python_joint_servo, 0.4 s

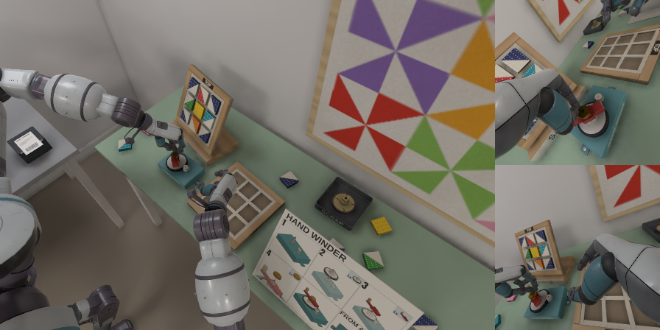R joints 87 41 -41 122 59 -61 82, 714 18 179, -3 82 -57, 100 3 -1, 28, tips 21 24 153, 22 91 155, 9 54 92. L joints -7 117 39 121 83 -40 31, 696 270 100, 2 0 -100, -89 45 -1, 0, tips 17 -61 141, 24 -74 154, 9 -55 82. Torso joints 292. Base. Camera 474 -546 1099, 33 47 -81, 80 -60 -2
right.servo_j([1.520, 0.714, -0.708, 2.137, 1.034, -1.065, 1.438])
right.gripper.move(0.028)
right.move_thumb(0.021, 0.024, 0.153)
right.move_index(0.022, 0.091, 0.155)
right.move_middle(0.009, 0.054, 0.092)
left.servo_j([-0.130, 2.040, 0.688, 2.109, 1.457, -0.705, 0.547])
left.gripper.move(0.000)
left.move_thumb(0.017, -0.061, 0.141)
left.move_index(0.024, -0.074, 0.154)
left.move_middle(0.009, -0.055, 0.082)
torso.move(0.292)
base.move(0.000, 0.000, 0.000)

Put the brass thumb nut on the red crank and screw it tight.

right.move_thumb(0.021, 0.025, 0.153)
left.servo_j([-0.128, 2.035, 0.686, 2.120, 1.461, -0.708, 0.543])
left.gripper.move(0.037)
left.move_thumb(0.021, -0.019, 0.152)
left.move_index(0.022, -0.094, 0.156)
left.move_middle(0.009, -0.055, 0.092)
base.move(0.000, 0.000, 0.001)
